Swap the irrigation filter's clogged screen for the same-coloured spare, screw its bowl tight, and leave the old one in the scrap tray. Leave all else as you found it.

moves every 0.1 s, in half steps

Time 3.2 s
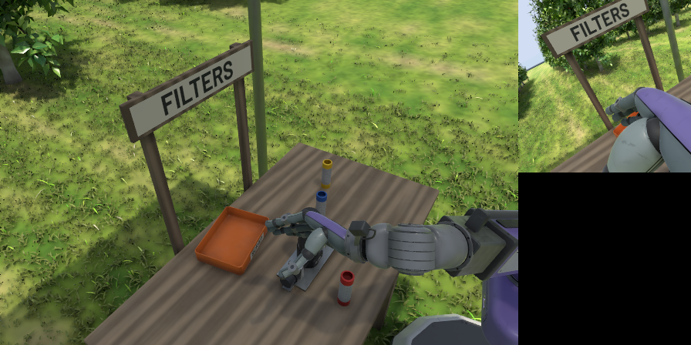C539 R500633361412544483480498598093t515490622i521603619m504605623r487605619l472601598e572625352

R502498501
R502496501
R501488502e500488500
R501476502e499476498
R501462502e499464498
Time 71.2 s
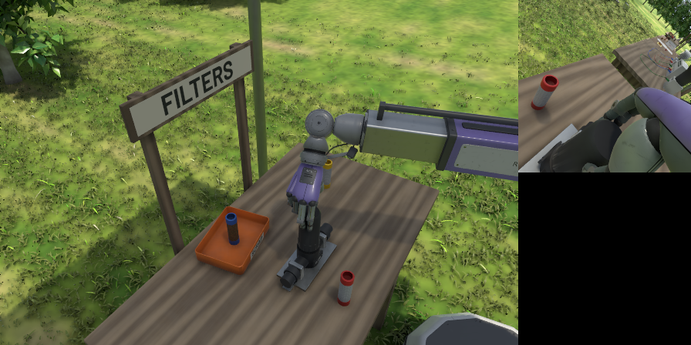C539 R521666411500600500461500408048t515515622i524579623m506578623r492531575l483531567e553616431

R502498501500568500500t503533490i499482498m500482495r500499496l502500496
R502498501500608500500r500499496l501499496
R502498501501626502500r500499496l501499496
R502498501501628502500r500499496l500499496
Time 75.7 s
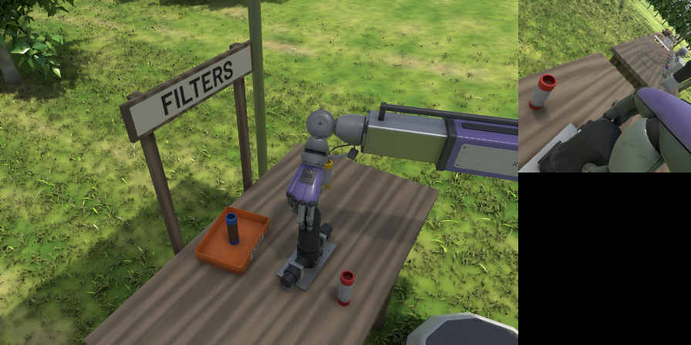C539 R521666411500600500454500411048t515516622i525579623m507579623r492530574l483531565e555617431

R504498501500620500500r500499496l501499496
R502498501501628502500r500499496l501500496
R502498501501630502500
R504498501501628502500r500499496l500500498
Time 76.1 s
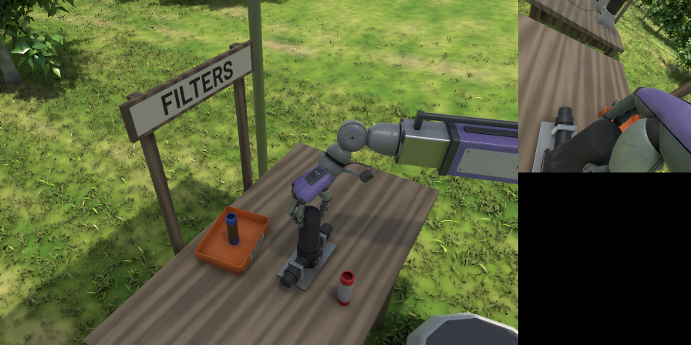C539 R521666411501600500404501471048t514516622i524578623m507579623r492529570l484530560e571617418

R502498499501630502500
R502498499501630502500m499482495r500499496l500500498
R502498499502630501500
R502498501502628499500t505533489r500500496l500501499
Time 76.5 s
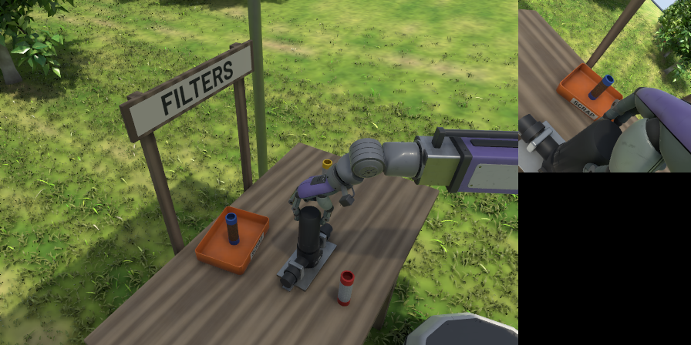C539 R521666411500600499414501551048t514516622i524579623m506579623r492528567l484530557e572617400

R502498501502630499500
R502498501502630499500
R502498499502630499500
R500498500502630499500t503525494i498485499m500487497
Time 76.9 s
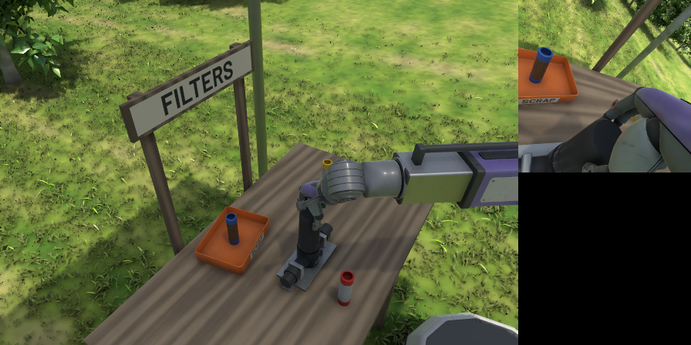C539 R522666411499600499469501595048t516516622i524579623m506579623r492528565l483531556e557617387

R500498500499630498500t501509499i499495500m500496499r500500499
R500498500499624498500t499500500i500501500m500501500r500500501
R502498499499584498500t500499500r500500501
R502498501501542498500i500501500m500501500r499500500
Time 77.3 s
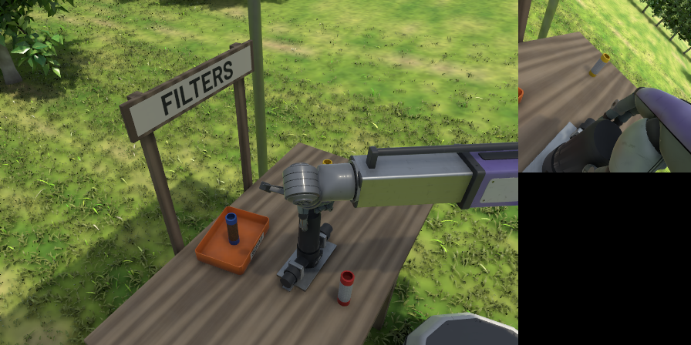C539 R521666411498600500552501585052t514514622i524581623m506581623r492528566l483531557e536617387

Rt501499500r500500499
R502498501499494498500t501498500i500503500m500502500
R502498501499454498500t501495500i500505500m500504500r500500503l500500503
R502498499499410498500t501496500i500504500r500500505l500499506
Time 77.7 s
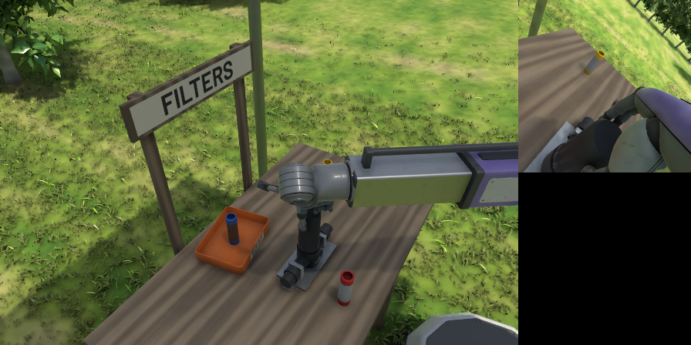C539 R521666411500600500548500588056t515512622i524583623m506583623r492528566l483531557e537617386

R504498499500380500500t500499500i499501500m500502500r499502508l499501507
R504498501500372500500r500502506l500500507
R502498501501370502500m500499500r500502505l499502508
R502496501501370502500r500501503l500501506
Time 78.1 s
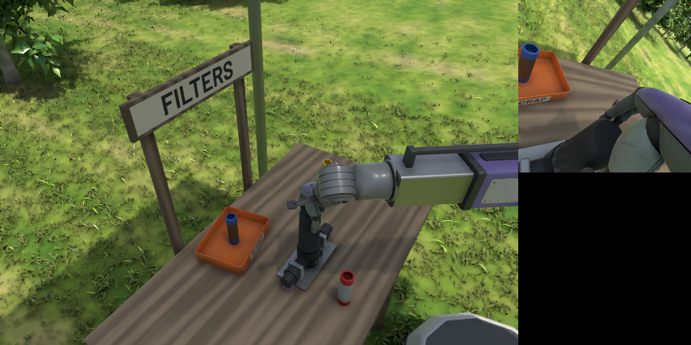C539 R521667411501600500473501596059t515510622i524584623m506585623r492530575l482531566e557617387

R502496499499368502500t500501500r500501503l500501505
R504496501499370502500
R502496501499370504500l500501502
R503496503499370504500
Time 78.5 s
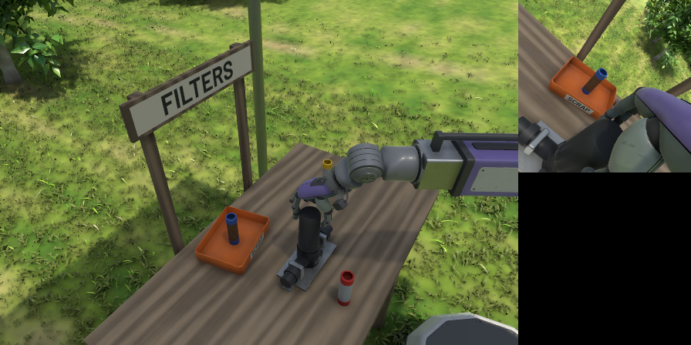C539 R522667411501600500410501543058t515511622i523584623m506584623r492531578l482532570e573617401

R501496504499372502500
R501496504499370502500
R501496502499370502500
R501496502499370502500
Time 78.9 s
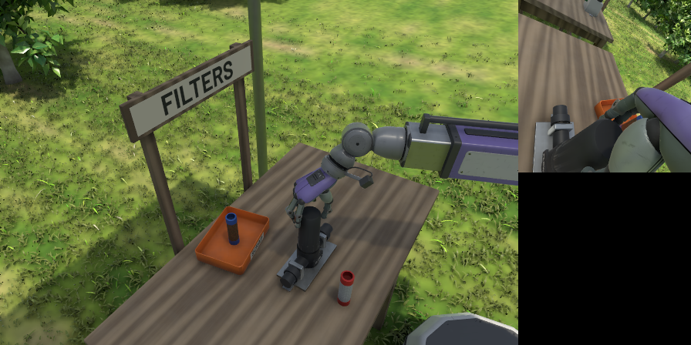C539 R522667411501600501407501463058t515511622i523584623m506584623r492531578l482532570e570617419

R501496502498370501500
R501496502496376501500t500502500i500499500m500498500
R501496502496412499500t500505500i500495500m500495500
Rt500508500i500492500m500492500
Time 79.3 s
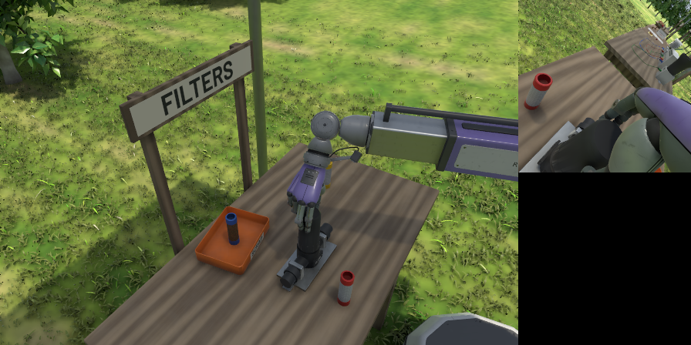C539 R521666411499600501457500410055t515513622i523583623m506582623r492531578l482532570e555617431

R502498501499488498500t500509500i500494500m500495500
Rt499499500i500501500m501500500
R502498501t500511498i500495500m500494499r500499498l501500499
Rt501524494i499488499m500487497r500499496l501499496
Rt502533490i499482498m499482495l502499496
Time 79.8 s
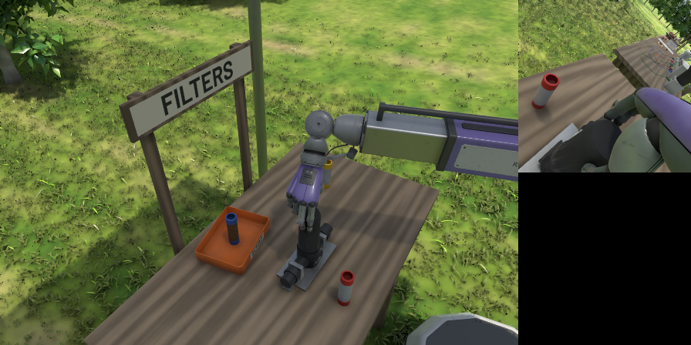C539 R521666411500600500462500407050t516515622i524580623m506580623r492531577l482532569e553617431

R502498501498524501500r500499496l502499496
R502498501500570500500t502533490i498482498m500481495r500499496l502499496
R502498501500608500500r500499496l501499496
R502498499501626502500r500499496l501499496
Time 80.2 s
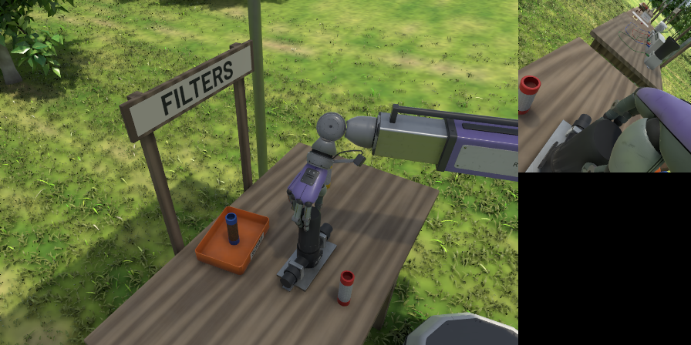C539 R521666411501600500431501427048t515516622i524579623m506579623r492530573l484531563e562617427

R502500501501628502500r500499496l501499496
R502500501501630502500t503533489r500499496
R502500501501630502500r500499496l500500498
R502498501501628502500r500499496
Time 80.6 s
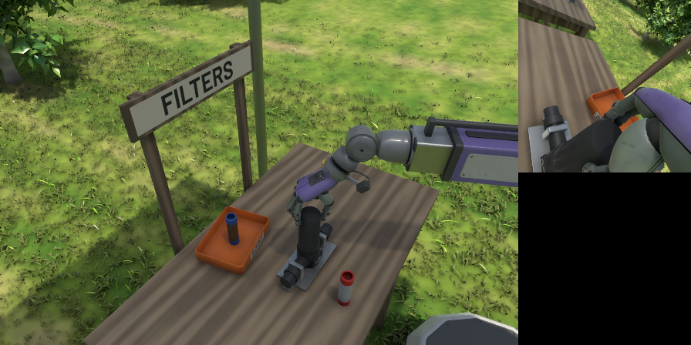C539 R521666411501600499400501501048t515516622i524579623m506579623r492528569l484530559e574617411

R502498501502630501500
R502498501502630501500r500500497l500501499
R502498501502630501500
R502498501502630499500
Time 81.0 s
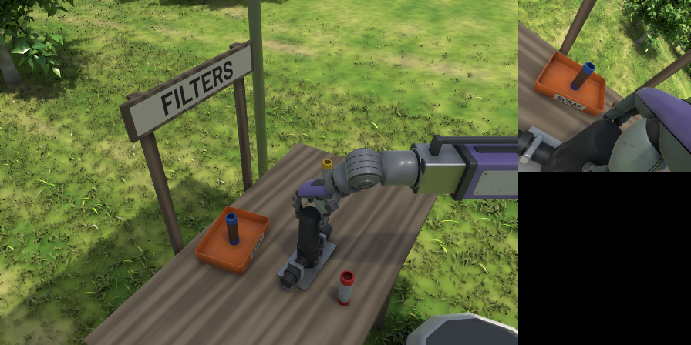C539 R521667411499600499433500574048t515516622i524579623m506579623r492528566l483530558e568617394

R501498502501632498500r499501497l500501499
R501498502501632498500
R502498501499630498500t502517496i499491499m500490498r500500499
R502498501499630498500t500501500i500501500m500501500r500499501l500499501
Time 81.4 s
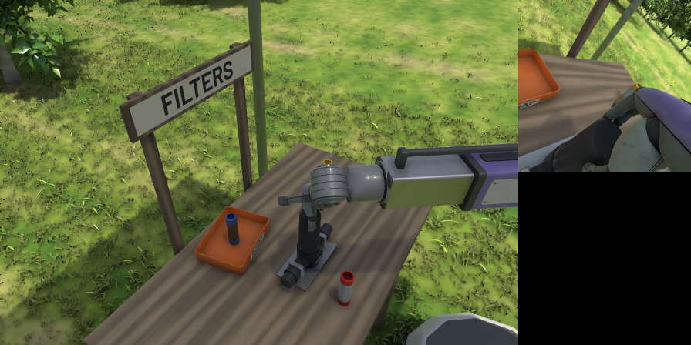C539 R521667411499600499511501599048t515515622i524579623m506579623r492529564l483531556e548617385

R502498501499606498500t500499500
R502498501501564498500i500501500m500501500r500500501
R502498501t501500500i500501500
Rt501499500i500501500m500501500
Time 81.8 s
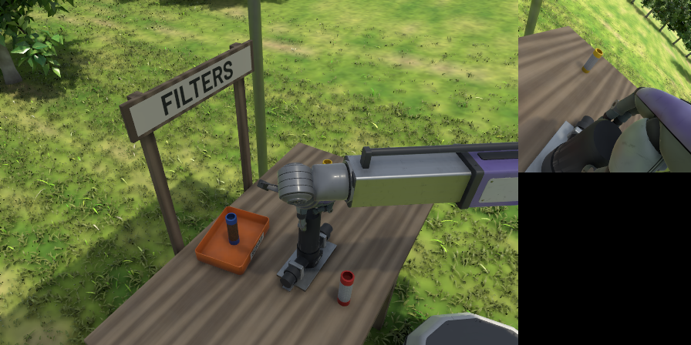C539 R521667411499600500556500583052t515513622i524581623m506581623r492528566l483530557e535617387

R502498501499476498500t501496500i500504500m500505500r500500501l501500501
R502498501500430500500t500496500r500500503l500501506
R502498499500392500500t500498500m500503500r499502506l500500505
R504498499500374500500i499500500m500499500r499502506l500501509
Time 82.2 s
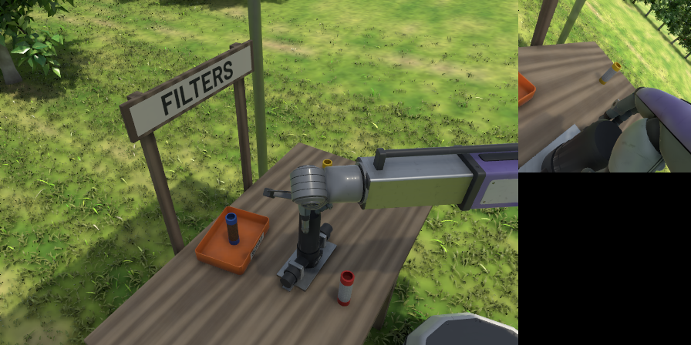C539 R521667411500600500524500597060t515509622i524584623m506585623r492529569l483531561e544617385

R504498499500370500500t500501500m500499500r499502506l500501505
R504498501501370502500r500500505l500501504
R502496501501370502500t500501500r500501503l500501502
R502496501501370502500r500501503l500501502
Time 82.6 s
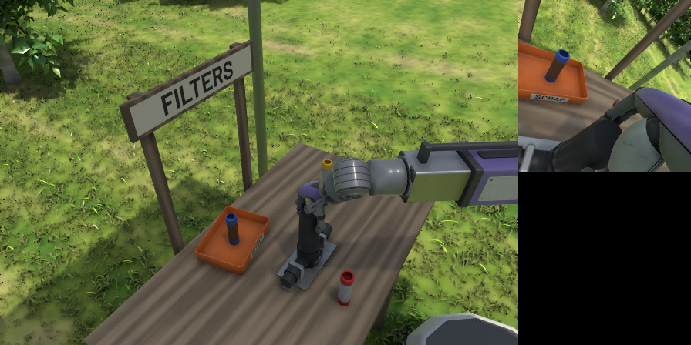C539 R521667411501600500444501583059t515510622i523584623m506584623r491530576l482531566e565617391

R502496501499370502500i501500500l500501504
R502498501499370502500
R503496503499370504500
R501496504499370504500
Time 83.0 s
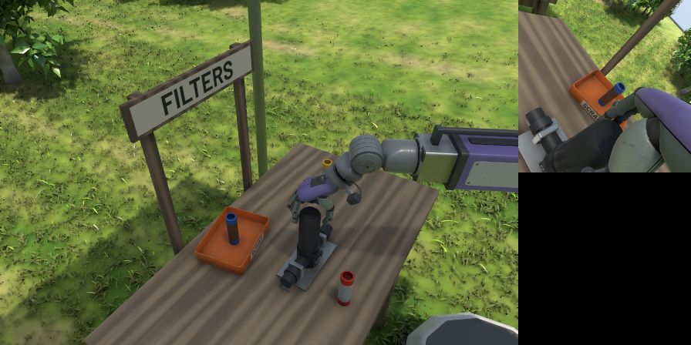C539 R522667411502600501401501514058t515511622i524584623m506584623r491531578l482532570e574617407

R501496504497370503500
R499496502496370501500
R501496502496370501500
R501496502498370501500
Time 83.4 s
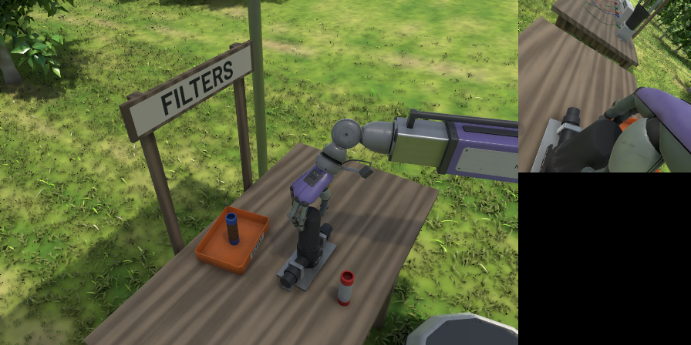C539 R522667411500600501423501436058t515511622i524584623m506584623r491531578l482532570e565617425

R501496502498394501500t500504500i500498500m500496500
R501496502498436499500t500507500i500494500m500493500
R502498501498476499500t500510500i500491500m500490500
Rt499499500i500495500m500495500
